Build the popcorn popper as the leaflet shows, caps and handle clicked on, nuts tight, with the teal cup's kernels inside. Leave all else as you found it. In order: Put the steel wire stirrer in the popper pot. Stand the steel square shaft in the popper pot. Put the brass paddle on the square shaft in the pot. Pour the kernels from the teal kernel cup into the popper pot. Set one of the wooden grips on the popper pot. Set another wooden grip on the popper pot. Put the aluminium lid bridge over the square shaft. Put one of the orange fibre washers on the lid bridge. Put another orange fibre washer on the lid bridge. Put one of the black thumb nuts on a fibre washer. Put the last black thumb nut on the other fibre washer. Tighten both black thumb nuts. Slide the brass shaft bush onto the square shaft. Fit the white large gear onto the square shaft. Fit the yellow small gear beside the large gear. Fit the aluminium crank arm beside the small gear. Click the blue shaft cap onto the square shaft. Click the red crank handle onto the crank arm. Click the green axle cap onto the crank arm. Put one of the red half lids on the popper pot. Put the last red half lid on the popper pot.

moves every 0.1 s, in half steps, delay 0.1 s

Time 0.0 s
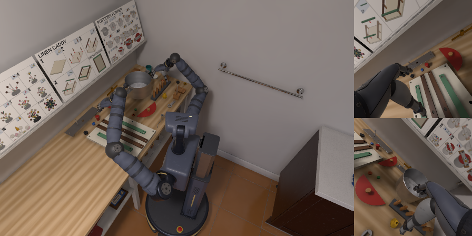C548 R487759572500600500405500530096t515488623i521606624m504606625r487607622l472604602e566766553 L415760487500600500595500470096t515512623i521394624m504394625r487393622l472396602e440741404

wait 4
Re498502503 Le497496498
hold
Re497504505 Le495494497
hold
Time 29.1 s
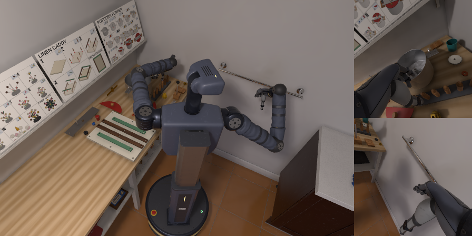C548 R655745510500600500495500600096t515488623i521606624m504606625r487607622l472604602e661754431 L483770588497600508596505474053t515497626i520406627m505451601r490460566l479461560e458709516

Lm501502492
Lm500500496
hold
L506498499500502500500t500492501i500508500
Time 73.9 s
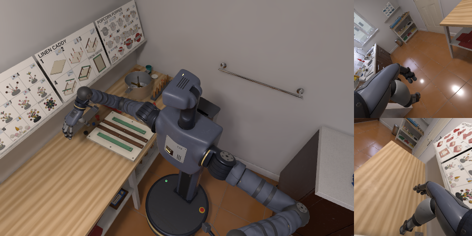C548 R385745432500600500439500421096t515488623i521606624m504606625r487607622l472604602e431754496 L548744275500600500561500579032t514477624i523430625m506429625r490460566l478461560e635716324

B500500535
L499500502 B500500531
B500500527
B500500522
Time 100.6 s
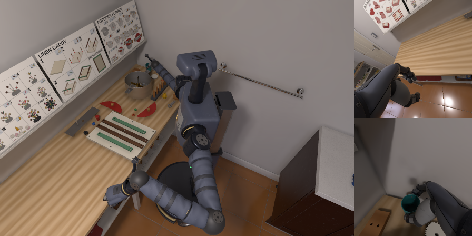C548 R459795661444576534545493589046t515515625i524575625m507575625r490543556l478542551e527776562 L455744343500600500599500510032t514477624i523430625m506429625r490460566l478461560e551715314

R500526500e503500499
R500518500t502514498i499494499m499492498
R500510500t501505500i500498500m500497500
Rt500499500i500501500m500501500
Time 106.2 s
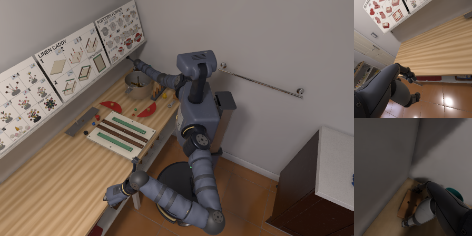C548 R428808658462591514534500594081t515502626i523598627m507598625r490540564l479539558e494758569 L455744343500600500599500510032t514477624i523430625m506429625r490460566l478461560e551715314

Rt501524499m499487499r500500497l501501498
Rm500487499r500500497l500500498
Rr500500497l500500498
Rl500500498
Rt501525500m500488500r500501497l500501498
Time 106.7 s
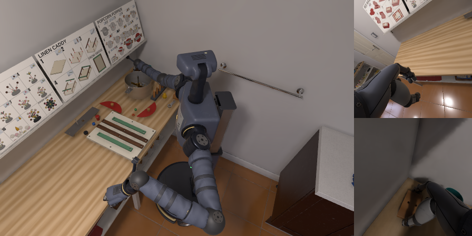C548 R428808658462591514534500594079t515503626i523596627m506596625r490540559l479540553e494757569 L455744343500600500599500510032t514477624i523430625m506429625r490460566l478461560e551715314

hold
hold
R499488497500498496500t500525499r499501499l500501499
R499476497502498492500
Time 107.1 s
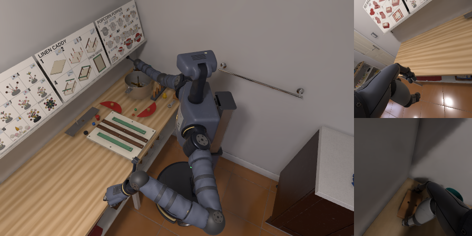C548 R428807657463592514534499594079t515503626i523597627m506596626r490541557l479541552e494757569 L455744343500600500599500510032t514477624i523430625m506429625r490460566l478461560e551715314

R500466496505496489500
R500462493504494486500r500501499
R501464487507490485500
R504466479508486486500e531512507
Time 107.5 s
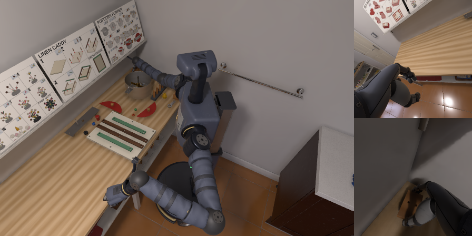C548 R428800656471594516529493595078t514503626i523597627m506597626r490542556l478542551e495758569 L455744343500600500599500510032t514477624i523430625m506429625r490460566l478461560e551715314

R508470472508480486500
R507470469512476488500
R509474466515474491500
R513476463518470494500
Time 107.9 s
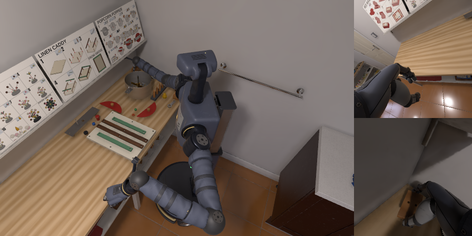C548 R430793650476595521512482598078t514503626i523597627m506597626r490543556l478542551e506762571 L455744343500600500599500510032t514477624i523430625m506429625r490460566l478461560e551715314

R516474463518468502500
R517468466513468506500
R514448469500472512500
R508430468486478515500
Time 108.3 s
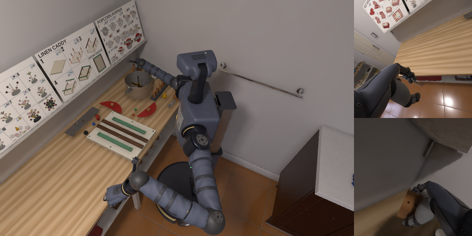C548 R433786642468592522491474596078t514503626i523597627m506597626r490543556l478542551e521766571 L455744343500600500599500510032t514477624i523430625m506429625r490460566l478461560e551715314

R502428454475484513500t502524500e518486513
R498436435470490507500e504486512
R498448416472488504500e500496504
R499456403476484501500e501504498
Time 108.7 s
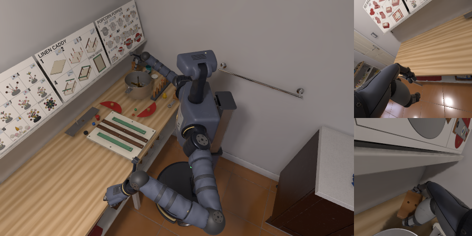C548 R433773631460592504484489598079t515503626i523596627m506596626r490543556l478542551e524765573 L455744343500600500599500510032t514477624i523430625m506429625r490460566l478461560e551715314

R502466398482476498500e506508494
R505468397489470498500e510508495
R505470404494464499500e512506496
R502472409496462500500e509502496
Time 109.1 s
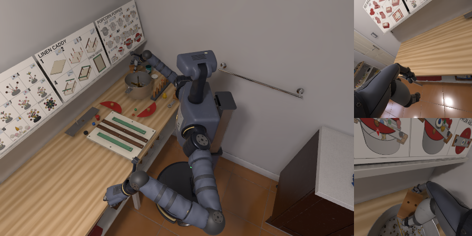C548 R434765606462591486463499593079t515503626i523596627m506596626r490543556l478542551e526767571 L455744343500600500599500510032t514477624i523430625m506429625r490460566l478461560e551715314

R500476416497462498500
R500482420498462499500
R497490425498462499500
R494496430498464499500
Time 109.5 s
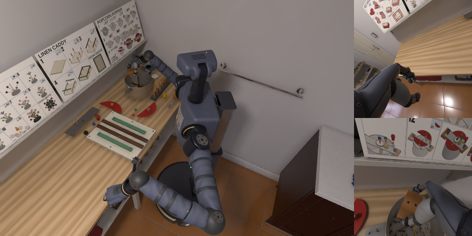C548 R434761588468592476438500579079t515503626i523596627m506596626r490543556l478542551e527767571 L455744343500600500599500510032t514477624i523430625m506429625r490460566l478461560e551715314

R492500436498466499500
R492502444499468502500
R493504451499472502500
R492506455500474500500
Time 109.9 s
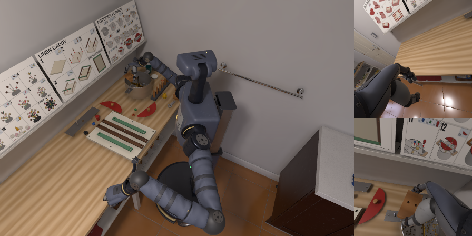C548 R432761575475591469422500562079t515503626i523596627m506596626r490543556l478542551e527768570 L455744343500600500599500510032t514477624i523430625m506429625r490460566l478461560e551715314

R492506460500478500500
R492508464498480499500
R493508470498482499500
R494508475500484500500
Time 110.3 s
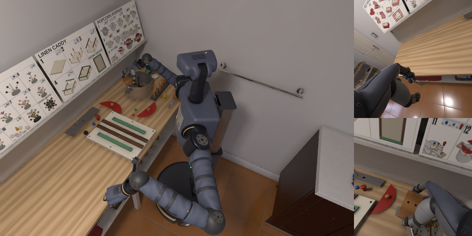C548 R431763568480592465414500551079t515503626i523596627m506596626r490543556l478542551e526768570 L455744343500600500599500510032t514477624i523430625m506429625r490460566l478461560e551715314

R494510480499488502500
R494510482499490502500
R497510486
R500510493500496500500
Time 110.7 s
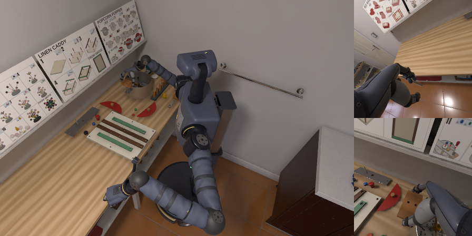C548 R430765563482591463410500543079t515503626i523596627m506596626r490543556l478542551e526768569 L455744343500600500599500510032t514477624i523430625m506429625r490460566l478461560e551715314

hold
hold
hold
hold
R498506499503502502500
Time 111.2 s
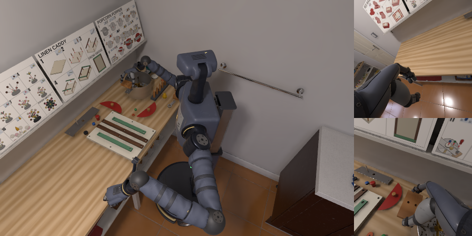C548 R430766563483591463409500542079t515503626i523596627m506596626r490543556l478542551e526769569 L455744343500600500599500510032t514477624i523430625m506429625r490460566l478461560e551715314

R497514498506502506500
R499522497
R501524498503500502500
R500518500502500501500
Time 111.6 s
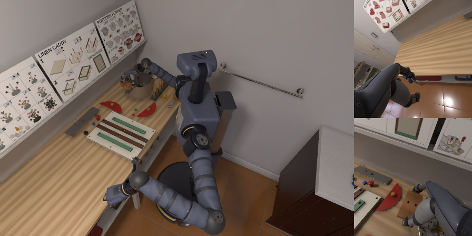C548 R429770563480592466410496543079t515503626i523596627m506596626r490543556l478542551e528771567 L455744343500600500599500510032t514477624i523430625m506429625r490460566l478461560e551715314

R500512500
R500506500t501525499i500489501
hold
R500500500
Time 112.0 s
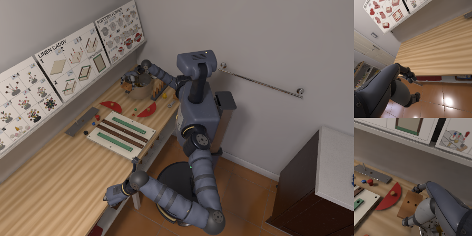C548 R429772563480592466410496543078t515503626i524597626m507597626r490543556l478542551e529772566 L455744343500600500599500510032t514477624i523430625m506429625r490460566l478461560e551715314

hold
hold
R500508500
R500518500
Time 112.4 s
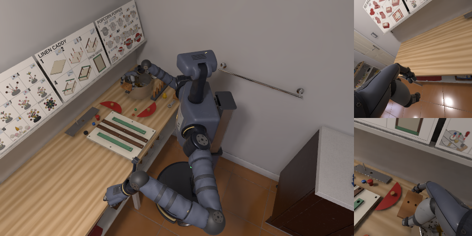C548 R429772563480592466410496543078t515503626i524597626m507597626r490543556l478542551e529772566 L455744343500600500599500510032t514477624i523430625m506429625r490460566l478461560e551715314

R500526500
R500526500
R500520500
R500512500
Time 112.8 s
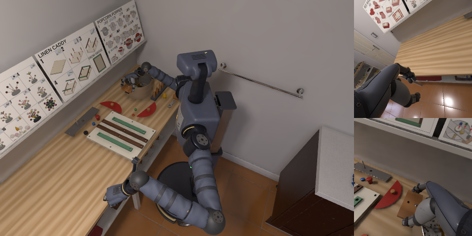C548 R429777563480592466410496543078t515503626i524597626m507597626r490543556l478542551e531774564 L455744343500600500599500510032t514477624i523430625m506429625r490460566l478461560e551715314

R500506500
hold
hold
hold
R500504500
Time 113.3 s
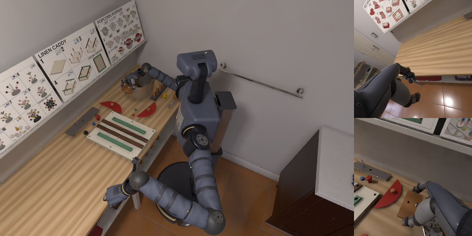C548 R429778563480592466410496543078t515503626i524597626m507597626r490543556l478542551e531774564 L455744343500600500599500510032t514477624i523430625m506429625r490460566l478461560e551715314

R500510500
R500512500
R500510500t501519501i500492502m499490500
Rt500506500i500497500m500497500
